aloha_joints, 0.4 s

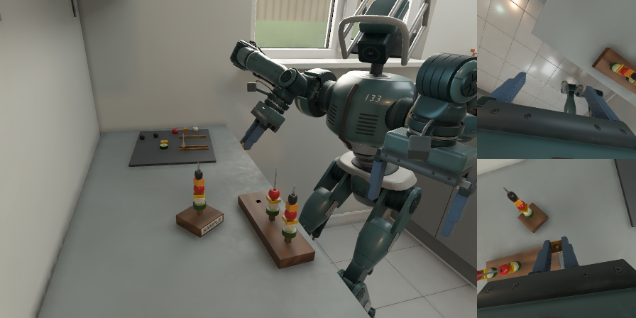R joints 118 23 -102 110 -101 91 105, 484 -83 183, 56 -21 -80, -35 -94 0, 20. L joints 122 50 -107 70 -74 105 -161, 512 381 233, 0 0 -100, 0 -100 0, 110. Torso joints 275. Base. Camera 989 547 508, -55 -72 -42, -80 59 3
[2.138, 0.879, -1.871, 1.225, -1.286, 1.825, -2.813, 1.00, 2.067, 0.400, -1.779, 1.918, -1.764, 1.586, 1.839, 0.18, 0.275, 0.000, 0.000, 0.000]

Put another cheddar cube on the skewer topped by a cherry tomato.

[2.139, 0.878, -1.871, 1.223, -1.285, 1.827, -2.814, 1.00, 2.057, 0.033, -1.712, 1.587, -1.703, 1.622, 1.835, 0.16, 0.274, 0.000, 0.000, 0.000]
